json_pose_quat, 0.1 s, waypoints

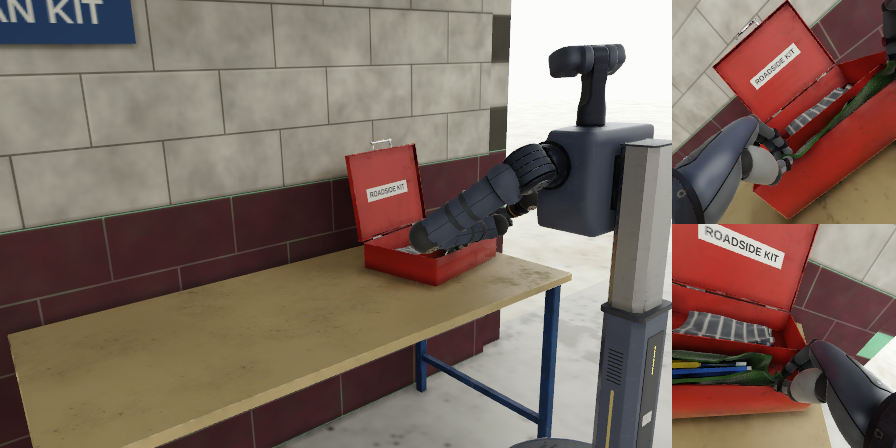R 546 -178 117, 29 28 -91, 95 -22 24, 0, tips 16 44 125, 16 59 126, 7 45 63, -10 43 56, -22 42 51. L 493 42 118, 48 2 -88, -88 -4 -48, 0, tips 16 -45 122, 20 -58 125, 4 -56 124, -13 -53 122, -28 -54 109. Base. Camera -775 1375 697, 80 -54 -25, -56 -82 -4
{"right": {"position": [0.546, -0.178, 0.117], "rotation": [0.014, -0.753, -0.625, -0.206], "gripper": 0.000, "thumb": [0.016, 0.044, 0.125], "index": [0.016, 0.059, 0.126], "middle": [0.007, 0.045, 0.063], "ring": [-0.010, 0.043, 0.056], "little": [-0.022, 0.042, 0.051]}, "left": {"position": [0.493, 0.042, 0.118], "rotation": [0.179, -0.699, 0.670, -0.173], "gripper": 0.000, "thumb": [0.016, -0.045, 0.122], "index": [0.020, -0.058, 0.125], "middle": [0.004, -0.056, 0.124], "ring": [-0.013, -0.053, 0.122], "little": [-0.028, -0.054, 0.109]}, "base": [0.000, 0.000, 0.000]}

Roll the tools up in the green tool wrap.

{"right": {"position": [0.539, -0.180, 0.113], "rotation": [-0.008, -0.692, -0.667, -0.274], "thumb": [0.016, 0.063, 0.117], "index": [0.019, 0.040, 0.119], "ring": [-0.010, 0.043, 0.055], "little": [-0.021, 0.042, 0.051]}, "left": {"position": [0.485, 0.041, 0.111], "rotation": [0.213, -0.698, 0.655, -0.195], "thumb": [0.016, -0.054, 0.118], "index": [0.020, -0.049, 0.122], "middle": [0.004, -0.054, 0.123], "little": [-0.028, -0.055, 0.109]}}
